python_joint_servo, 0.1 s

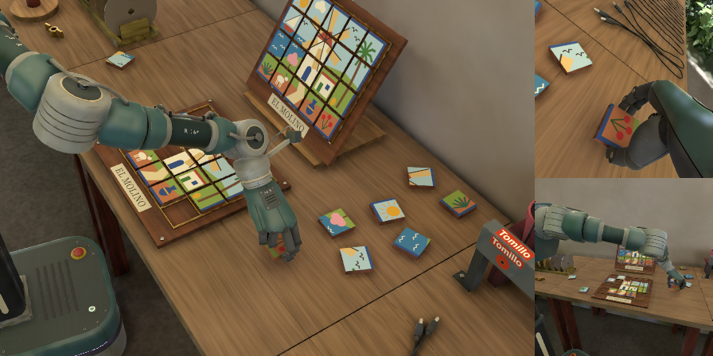R joints 62 64 -92 70 46 -65 107, 525 -547 873, 1 1 -100, 18 -98 -1, 53, tips 15 13 124, 24 81 126, 6 81 125, -10 40 61, -21 40 55. Torso joints 808. Base. Camera 203 -1277 1848, 27 65 -71, 93 -37 1
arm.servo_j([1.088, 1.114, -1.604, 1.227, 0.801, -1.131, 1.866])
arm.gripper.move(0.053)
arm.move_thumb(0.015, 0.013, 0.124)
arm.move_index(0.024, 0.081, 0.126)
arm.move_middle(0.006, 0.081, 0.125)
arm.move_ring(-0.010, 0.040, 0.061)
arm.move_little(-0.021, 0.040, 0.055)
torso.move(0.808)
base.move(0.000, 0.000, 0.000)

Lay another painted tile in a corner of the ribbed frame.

arm.servo_j([1.090, 1.216, -1.610, 1.410, 0.720, -1.004, 1.713])
arm.gripper.move(0.038)
arm.move_thumb(0.015, 0.026, 0.123)
arm.move_index(0.023, 0.073, 0.125)
arm.move_middle(0.006, 0.074, 0.124)
arm.move_ring(-0.010, 0.040, 0.058)
arm.move_little(-0.021, 0.040, 0.053)
